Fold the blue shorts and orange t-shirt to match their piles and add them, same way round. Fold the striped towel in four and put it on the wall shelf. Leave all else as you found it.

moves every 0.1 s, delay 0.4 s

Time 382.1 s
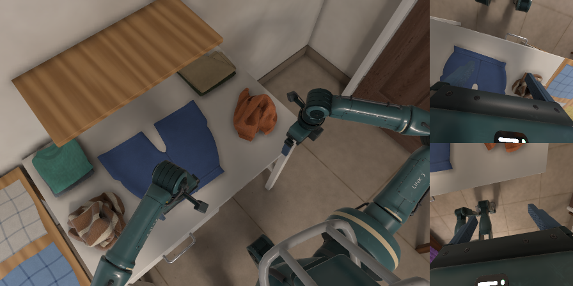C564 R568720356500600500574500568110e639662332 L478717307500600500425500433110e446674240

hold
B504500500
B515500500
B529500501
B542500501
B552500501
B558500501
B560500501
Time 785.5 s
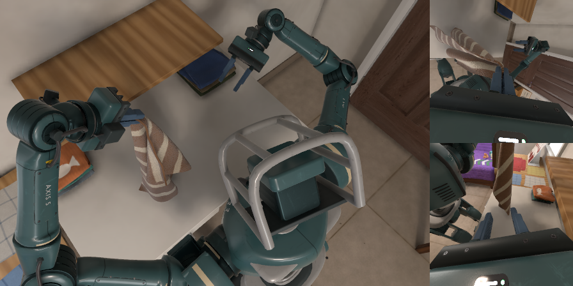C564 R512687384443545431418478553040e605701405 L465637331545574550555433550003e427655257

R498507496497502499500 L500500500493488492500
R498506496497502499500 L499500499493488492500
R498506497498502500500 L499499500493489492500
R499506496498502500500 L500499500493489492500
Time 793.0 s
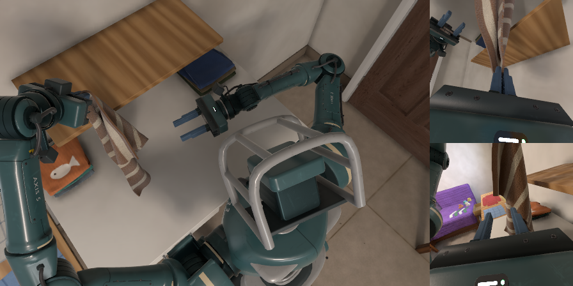C564 R476692349410508456456500590040e590699409 L434637343509574567405487527003e433646250

R479496484498505504500 L495500500500497501500
R481497484499505504500 L495500499500497501500
R485498486500504503500 L496499499500497500500
R490499491500503502500
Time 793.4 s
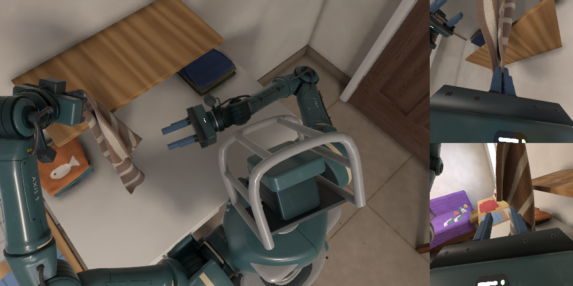C564 R467691342407501463463501593040e573715407 L431637344505574567403487521003e433646250

R495500496
R499500499
hold
hold
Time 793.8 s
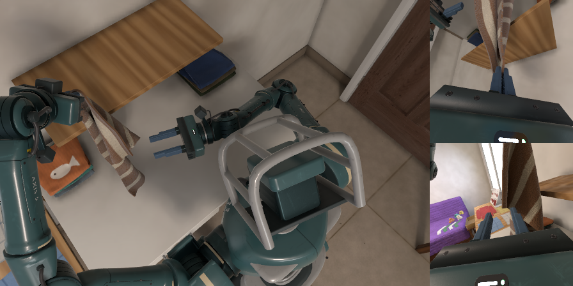C564 R460690336405497469469500595040e559724402 L429637344502574567402487518003e434646250

hold
hold
hold
hold
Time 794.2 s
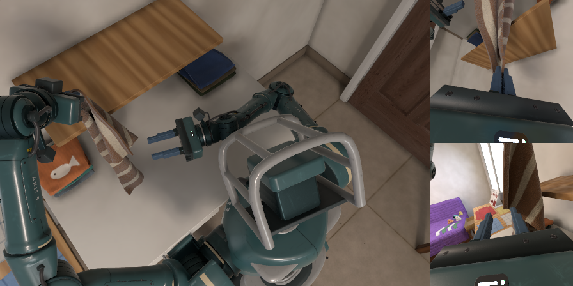C564 R460690336405497469469500595040e559724402 L429637344502574567402487518003e434646250

hold
hold
hold
hold
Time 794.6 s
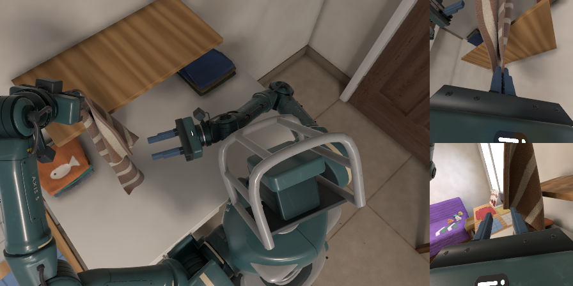C564 R460690336405497469469500595040e559724402 L429637344502574567402487518003e434646250

hold
hold
hold
hold
hold
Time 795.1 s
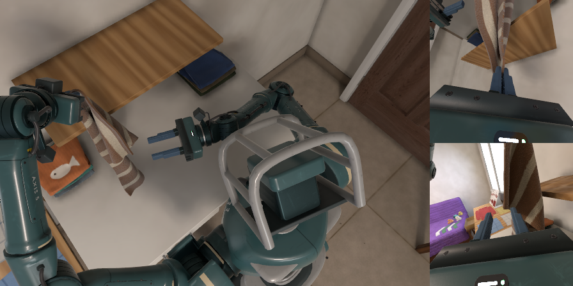C564 R460690336405497469469500595040e559724402 L429637344502574567402487518003e434646250

hold
hold
hold
hold
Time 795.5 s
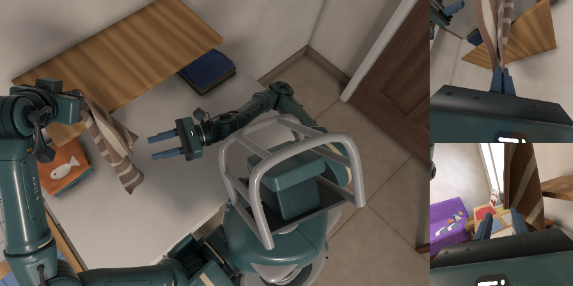C564 R460690336405497469469500595040e559724402 L429637344502574567402487518003e434646250

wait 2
R496500499
R492500498
R488500496
R486500496
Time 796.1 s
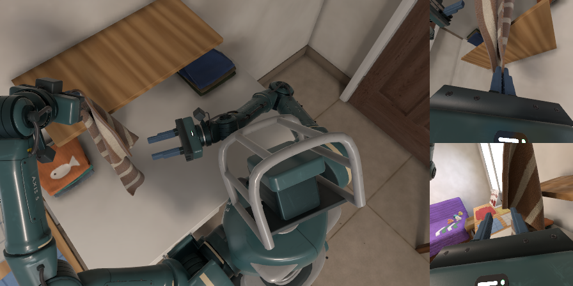C564 R460690336405497469469500595040e559724402 L429637344502574567402487518003e434646250

R484500495
R484500495
R484500495
R484500495
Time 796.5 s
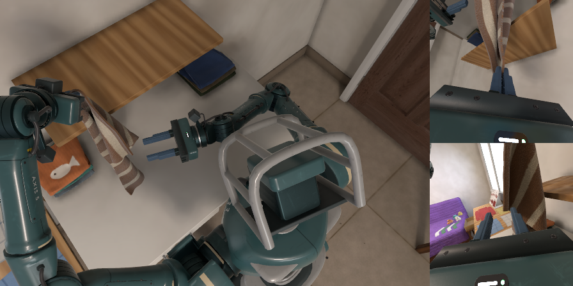C564 R455690335405497469469500595040e554724400 L429637344502574567402487518003e434646250

R484500495
R484500496
R487500497
R491500498e493497498
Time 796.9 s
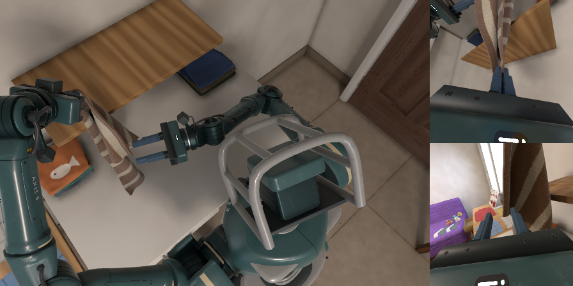C564 R448690333405497469469500595040e548724398 L429637344502574567402487518003e434646250

Re497497500
R499500499
hold
hold
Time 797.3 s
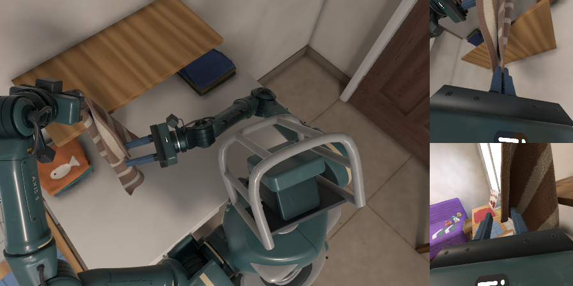C564 R442690331405497469469500595040e543724396 L429637344502574567402487518003e434646250

hold
hold
R500500501500500500460
hold
hold
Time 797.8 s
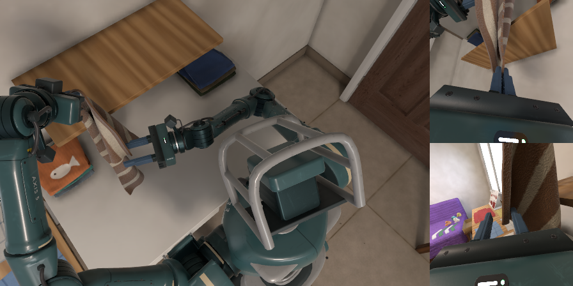C564 R442690331405497469469500595040e542723396 L429637344502574567402487518003e434646250

hold
hold
hold
hold
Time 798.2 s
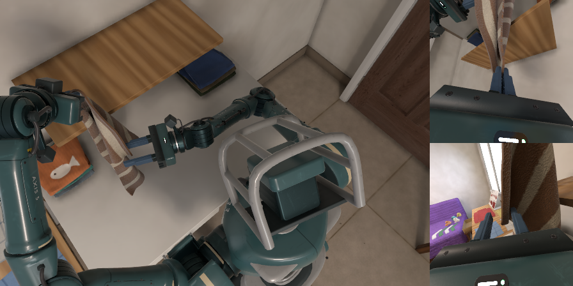C564 R442690331405497469469500595040e543723396 L429637344502574567402487518003e434646250

hold
hold
hold
hold
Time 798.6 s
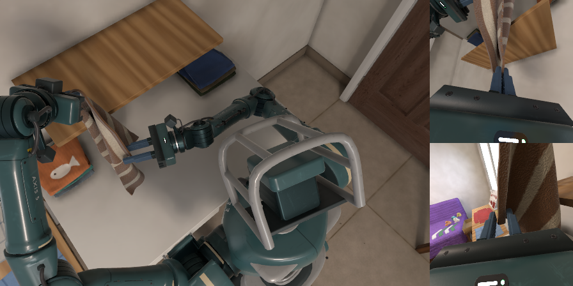C564 R442690331405497469469500595014e543723396 L429637344502574567402487518003e434646250

hold
hold
hold
hold
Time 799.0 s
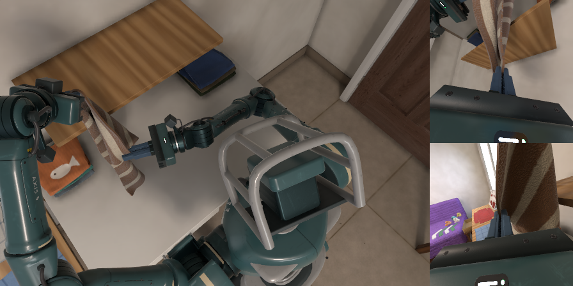C564 R442690331405497469469500595003e543723396 L429637344502574567402487518003e434646250

hold
hold
hold
hold
hold
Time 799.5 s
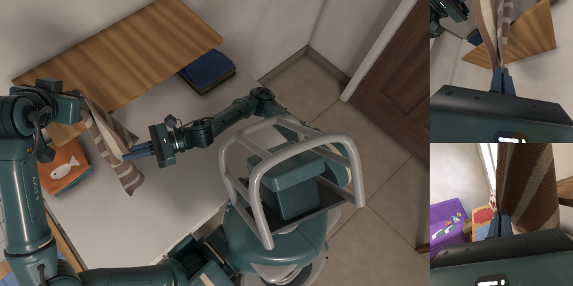C564 R442690331405497469469500595003e543723396 L429637344502574567402487518003e434646250

R506500504500499498500 L502500499501501500500
R513500509501498496500 L505500497500503500500
R520499514502496494500 L508501496500505500500
R525498517503495493500 L510501495500506500500
R527497519503495492500 L511501494500507500500
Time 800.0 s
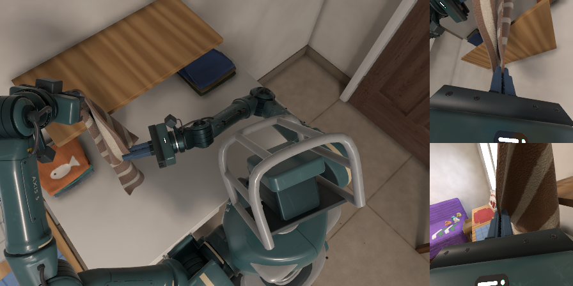C564 R443690332405498468468500595003e544722397 L429637344502574568403486518003e433646250

R528496517504495491500e539454518 L513501493500508500500
R527495516504494491500e541451514 L513502494500508500500
R527495516504494491500 L513502493500508500500
R528494516504495491500 L513502493500508500500
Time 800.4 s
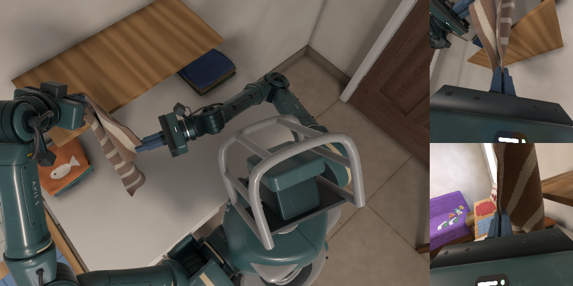C564 R453690339408508463463500593003e557710406 L433638341508574567405486527003e433647248

R528492514505495492500 L514502493500508500500
R528490512505495491500 L514502493501508499500
R529488512506495491500 L515503492501508499500
R529487511507495491500 L515503492500507500500
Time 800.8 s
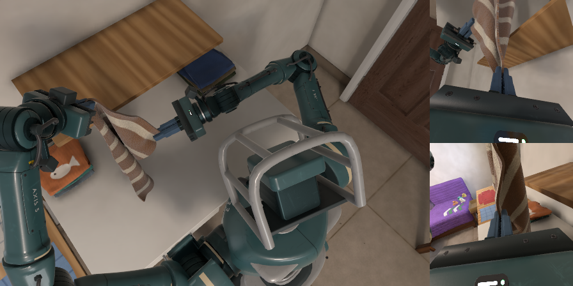C564 R465687346412522457456500590003e574691409 L439639338516574566409486538003e431648246

R528485511507496491500 L516502492500507500500
R528484510508496491500 L516502492501508499500
R527484509508496492500 L516504492501508499500
R525483509508496492500 L516503492500507500500
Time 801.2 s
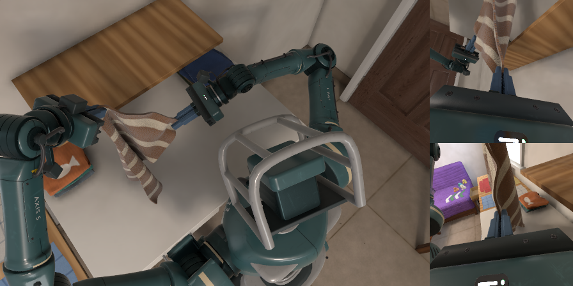C564 R477682352419537454450498587003e585687409 L445640335523573564413486548003e430650244

R525481510508496492500 L516503492500507500500
R524479509508496492500 L516503493501507499500
R523478508508496492500 L515503493501506499500
R522477508508497492500e499480494 L515503493500506500500
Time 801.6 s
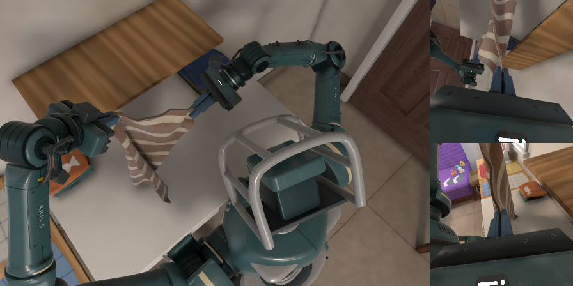C564 R489675356427552455445494583003e589682408 L452641332531572562419486557003e429652242

R521476507508497492500e497478493 L515503494500507500500
R519475505509497493500 L516503494501507499500
R517474504509498493500 L515503494501506499500
R516473503509498492500 L514504494501506499500e500501495
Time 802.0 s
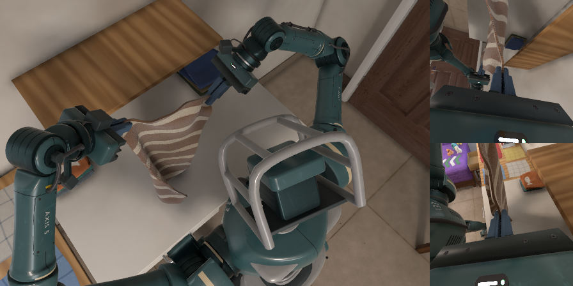C564 R500665360436565459440491579003e589674406 L459643328537572559424486564003e429654241

R515472502509498492500 L513503494500506499500
R511477501508499494500 L511502495500505499500
R507484500506499496500 L507502497
R504492500 L504501499500502500500
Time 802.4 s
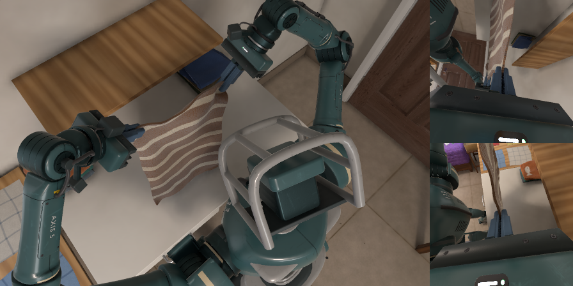C564 R507653362446577466436489576003e585664402 L466644326543571557430486570003e429655240

R501497500 L501500500500501500500
hold
hold
hold
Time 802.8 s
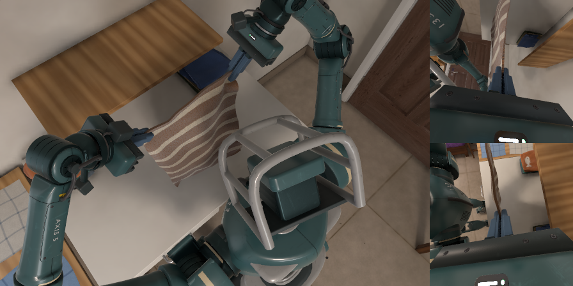C564 R511646362452583472434487574003e581657399 L469645324546570554434486574003e428655239

hold
hold
hold
hold
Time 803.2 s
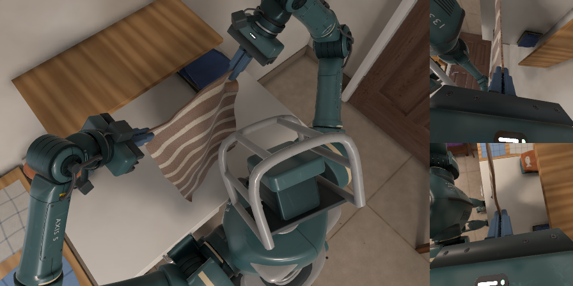C564 R511646362452583472434487574003e581657399 L469645324546570554434486574003e428655239

hold
hold
hold
hold
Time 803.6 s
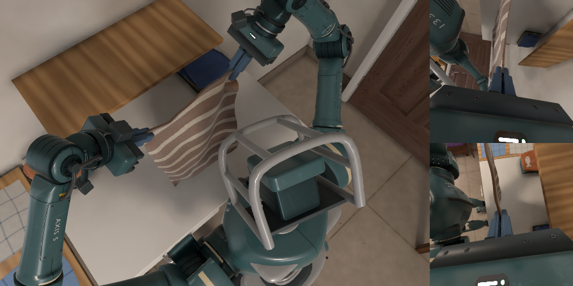C564 R511646362452583472434487574003e581657399 L469645324546570554434486574003e428655239

hold
hold
hold
hold
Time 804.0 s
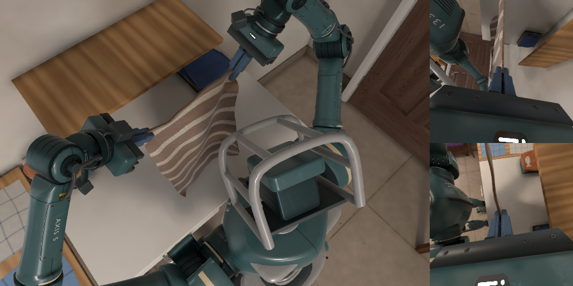C564 R511646362452583472434487574003e581657399 L469645324546570554434486574003e428655239

hold
hold
hold
hold
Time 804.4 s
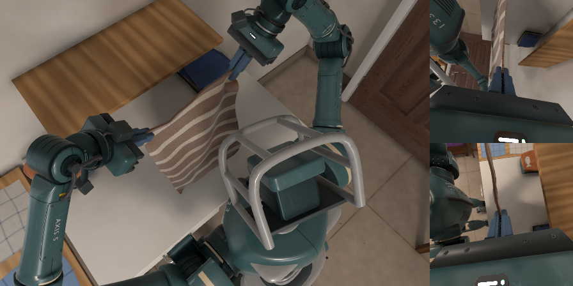C564 R511646362452583472434487574003e581657399 L469645324546570554434486574003e428655239

hold
hold
hold
hold
